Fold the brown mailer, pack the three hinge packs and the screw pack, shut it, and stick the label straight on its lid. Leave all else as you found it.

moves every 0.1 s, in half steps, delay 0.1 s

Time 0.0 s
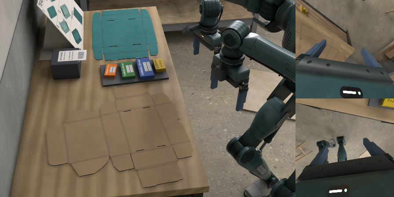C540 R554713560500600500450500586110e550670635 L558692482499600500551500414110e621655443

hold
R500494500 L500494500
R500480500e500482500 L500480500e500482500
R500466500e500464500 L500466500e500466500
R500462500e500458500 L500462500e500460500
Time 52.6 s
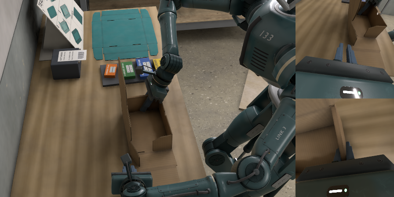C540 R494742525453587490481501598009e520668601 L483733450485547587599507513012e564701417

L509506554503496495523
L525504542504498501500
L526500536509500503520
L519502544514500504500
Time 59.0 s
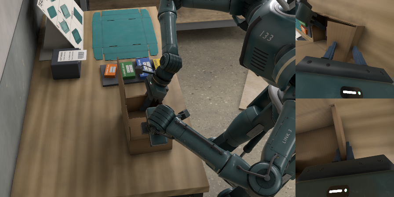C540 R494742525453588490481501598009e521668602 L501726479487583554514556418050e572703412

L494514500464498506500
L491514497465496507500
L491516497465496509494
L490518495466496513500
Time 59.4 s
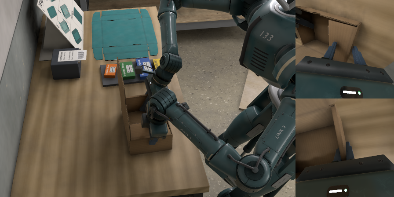C540 R494742525453588490481501598009e521668602 L500729479481593531514533407046e565700415

R499512498 L487522494467494515496e483492512
L485524492468492517500e485494511
L483526493470492518496
L485530492473492520500
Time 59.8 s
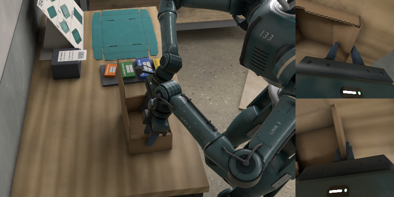C540 R494742525453588490481501598009e521668602 L498733478469595506516511402039e561698418

R499512498501500504500 L483530493476494523500
L483526493485496524500
L485520494492498521490
L492512490
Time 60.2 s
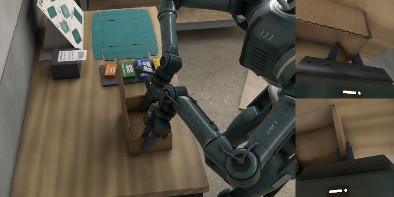C540 R494742525453588490481501598009e521668602 L494738477454588491519500402034e561700420

L497508492499502504490
L500506487500500500490
L501504485499500498490
L501502483497498499490
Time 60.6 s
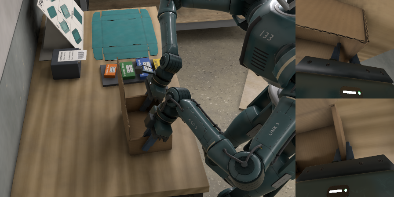C540 R494742525453588490481501598009e521668601 L494738476450587492519502402025e563701418

L499498485497498499490
L500496487495500497490
L499494490495500497490
L497494492496498499491
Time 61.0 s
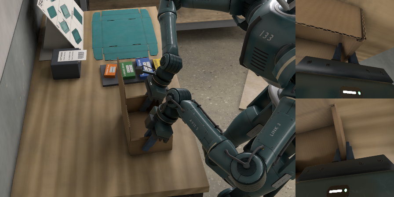C540 R494742525452587490481501598009e520668601 L495737474451587492519501402018e564701417

L498496494497498499492
L499498496497500499492
L499500496498500501494
L498500501500500500495
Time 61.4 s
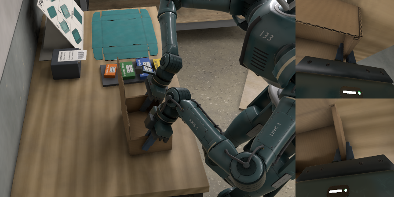C540 R494742525452587490481501598009e521668601 L494737473451587491519500402009e563700417

L498500501500500500497
L498506501
L500514500
L500522500
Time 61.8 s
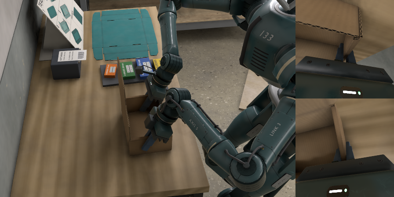C540 R494742525452587491482501598009e520668601 L494737473451587491519500402009e564700417

L500532500
L501538502499500498504
L503542501
L503542501
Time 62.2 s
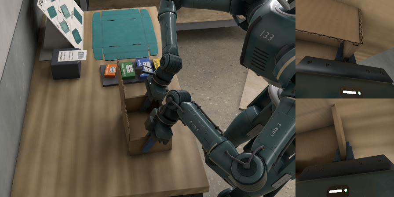C540 R494742525453588491482501598009e520668601 L494740473450586490519500402010e564701417

L503542501
L503538501
L503536501
L502536499501498497504
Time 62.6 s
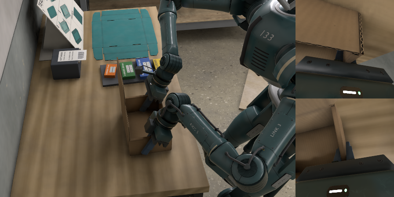C540 R494742525453588491482501598009e520668601 L494742473451586491518500402010e565702418

hold
hold
hold
hold
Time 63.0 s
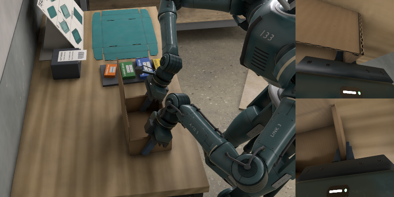C540 R494742525453588491482501598009e520668601 L494742473451587491519500402009e565703418

hold
R499510503501500504510 L500526500500500500510
R498506501501498504516 L500518500500500500514
R500500500 L500508500
R500488500501498504515 L503494501499500503515e497492497
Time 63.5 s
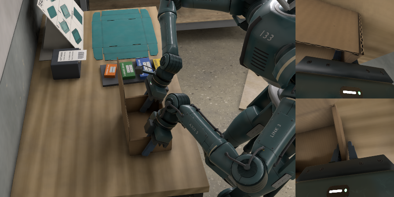C540 R494742525452587491481500598025e520668601 L494742473452587491519500402022e565703418

R504452499 L516462503499500503500e496482493
R509414501499500503507 L531428505499498503508e494474489
R510396511 L539408504e492468488
R504402530499502496513 L537408498502498499500e492468490
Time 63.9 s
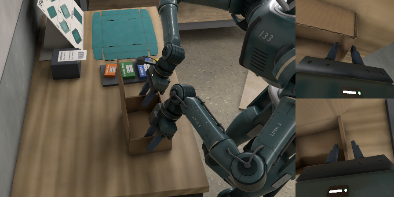C540 R495730526451587491481500598041e521662603 L499732474451587490519500402040e564699416

R487436570502502487500 L525422486512488492500e498470486
R470474607504500480519 L512444473523476482500
R458498628505500475500 L501466470532466477500
R451506628505504475518 L496480474537458473500
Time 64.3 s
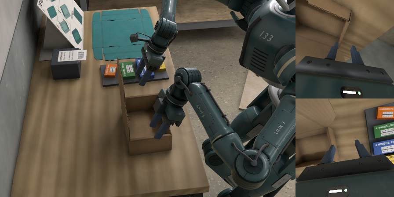C540 R491718543460591492481500598067e527655617 L503716470459591496531510405040e563693413

R438516617503510478500e530508547 L494486477539456472500
R423524605502518480516 L493486479539456472500
R412528598503522484500 L492486477539456472500
R410530593502524487511 L493484479541458472497
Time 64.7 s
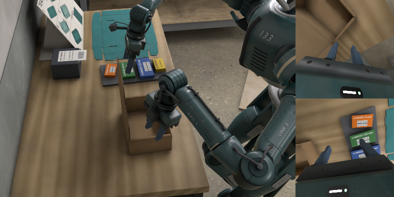C540 R476722567475597497490501600093e534657629 L502713466477596514563525427040e565693412

R423526578503522489500 L491482480541458472500
R438520560501518491500 L491482480539456472500
R464510533 L489482480539456472500
L489480480540458474500
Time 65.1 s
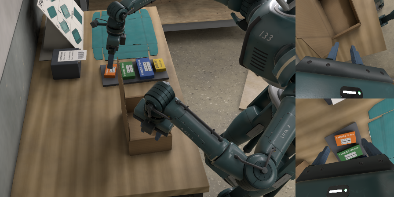C540 R461727582483599500505500600100e531661625 L501709461489592538587527460037e566694411

L489480480540458474500
R499500498 L487478479539456472500
L483476480542458474500
L479468486542460475500
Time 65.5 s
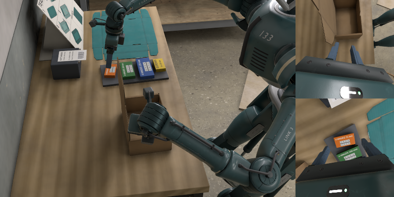C540 R460727582483598501505500600100e531661625 L498704457491578561599514497037e568696411

L463452502547470482500
L447438518552480491500
L445438524546490500500
L455448523535496505500
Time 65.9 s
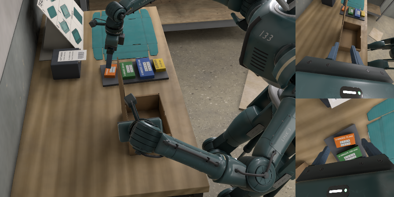C540 R460727582483598501505500600100e531661625 L489693458485553583598499519037e566697413

L473468515520500504500
L489490506507500502500
hold
hold
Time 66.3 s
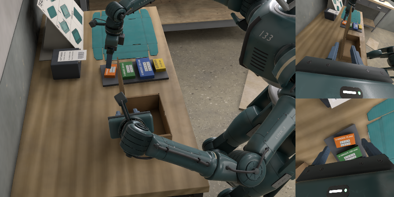C540 R460727582483598501505500600100e531661625 L484687460483542589598499519037e561697417

hold
hold
L502500499
hold
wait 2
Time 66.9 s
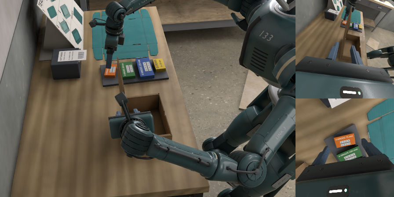C540 R460727582483598501504500600100e531661625 L484687460483542589598500519037e561697417

R497520499 L497508518500500500497
R497542499 L494516533500500500496
R497554499 L489524550
R497554499502500499500 L488526554
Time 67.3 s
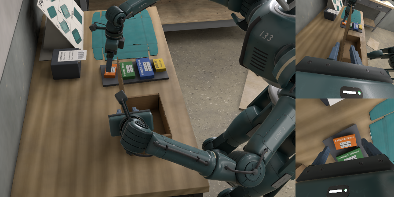C540 R460733582483599501505500600100e530663624 L483689465483542589598500519033e561699418

R499544498 L488528559500502500500
R500532500500500500492 L487528557500502500497
R501518502 L489522550
L494516538
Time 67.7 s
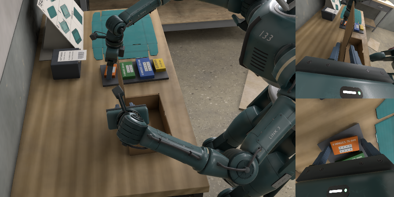C540 R460741582483599501505500600093e529667622 L481695477484542589598499518030e559702423

L496510520
hold
L500500500
R500500500500500500486 L500500500500500500492
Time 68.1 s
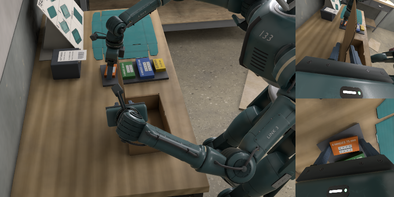C540 R460741582483599501505500600092e529668622 L480697481484542589598499518030e558704426

hold
hold
hold
R500500500500500500490 L500498500500500500487
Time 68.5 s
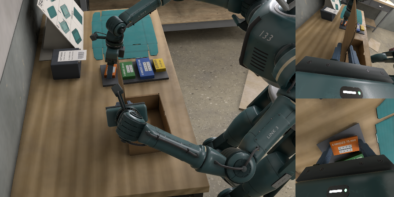C540 R460741582483599501505500600080e529668622 L480697481484542589598499518022e558704426

hold
hold
hold
L500500500500500500492
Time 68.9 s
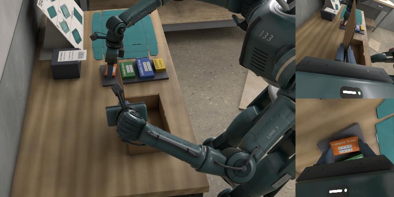C540 R460741582483599501505500600080e529668622 L480697481484542589598499518008e558704426

hold
hold
hold
R499476498
R504452492e503470503
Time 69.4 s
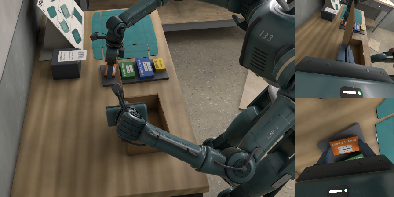C540 R460741582483599501505500600080e529668622 L480697481484542589598499518003e558704426

R519438468500494500500
R538438441500490500500
R552446415500486500500
R560456400500484500500
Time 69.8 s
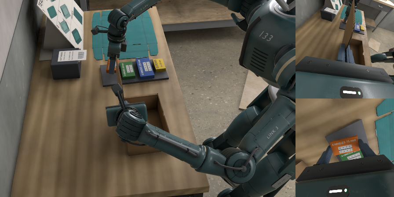C540 R464730575483599501501500600080e530661623 L480697481484542589598499518003e558704426

R561464391499482498500
R559466390499484498500
R550476384500488500500
R540486377498492501500e471482425
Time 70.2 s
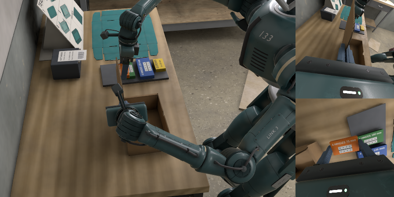C540 R477722553483599499489499599080e527657617 L480697481484542589598499518003e558704426

R532496374
R528498375500496500500
R528498375
R526500376498496501500
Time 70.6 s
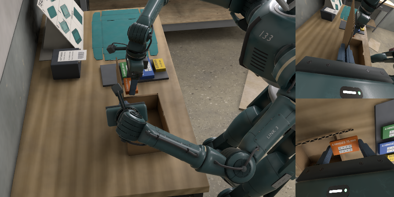C540 R485720527483599498484499599080e521654598 L480697481484542589598499518003e558704426

R525512384
R523532402
R513560437501498502500
R505578469
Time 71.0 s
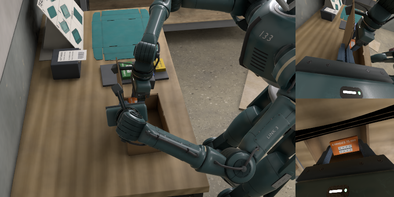C540 R491723503484599497483500598080e519657576 L480697481484542589598499518003e558704426

R501580489
R503568495
R501546497
R500526500500500500505
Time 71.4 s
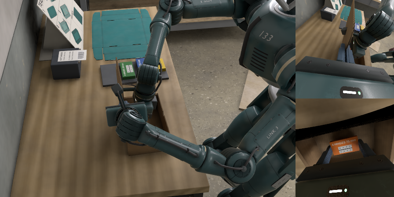C540 R492739498483599497482500598080e519666570 L480697481484542589598499518003e558704426

R498510501
R500504500500500500510
R500502500500500500506
R500502500500500500504
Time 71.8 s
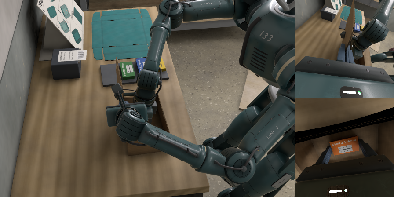C540 R492743498483599497482500598084e519668570 L480697481484542589598499518003e558704426

R500500500
hold
hold
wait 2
R501472502
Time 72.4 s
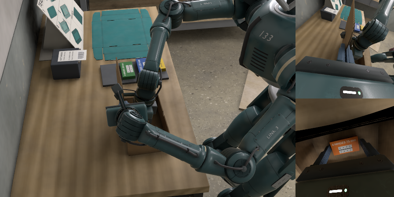C540 R492743498483599497482500598092e519668570 L480697481484542589598499518003e558704426

R498440507
R495408523
R491394543
R485422581e502446582
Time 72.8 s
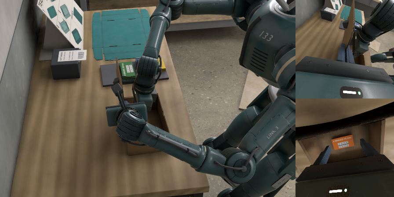C540 R491729501483599497482500598092e519662573 L480697481484542589598499518003e558704426

R479464614
R477492634499500498500
R477500636
R482502637
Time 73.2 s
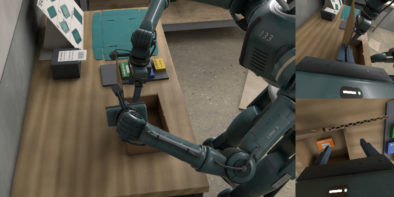C540 R486721525483598496482500598092e520655594 L480697481484542589598499518003e558704426

R492504635
R520508630
R547512624
R564514618501500497500
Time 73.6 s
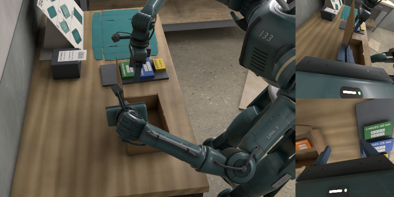C540 R488722554483598496482500598092e529656620 L480697481484542589598499518003e558704426

R569516614501502497503e584510601
R573516613e597512597
R572514611e607520587
R564514597e600522568
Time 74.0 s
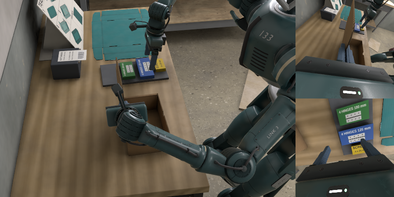C540 R500724576483598497482500598095e547658642 L480697481484542589598499518003e558704426

R548512575
R526506542
hold
hold
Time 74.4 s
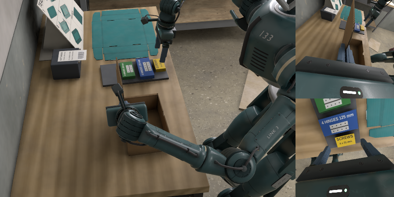C540 R510727592483598497482500598095e565663653 L480697481484542589598499518003e558704426

hold
R498520501
R497542503
R495554504499498498500
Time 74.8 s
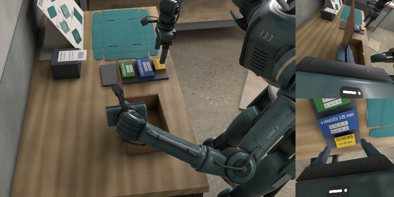C540 R510729592483599497482500598095e564663653 L480697481484542589598499518003e558704426

R497554503
R498544501
R500532500501500502500
R500518500
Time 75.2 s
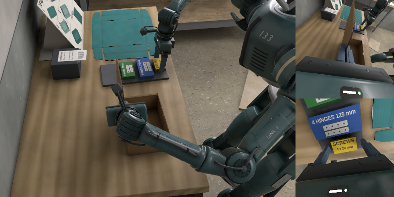C540 R509740592484599497482500598095e562665652 L480697481484542589598499518003e558704426

hold
R500500500
R500500500500500500491
hold
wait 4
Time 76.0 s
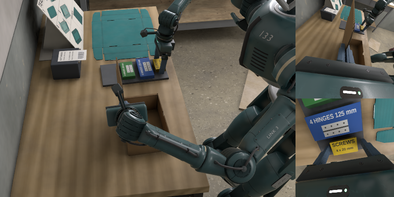C540 R510741592483599497482500598093e562666652 L480697481484542589598499518003e558704426

hold
hold
R500500500500500500487
hold
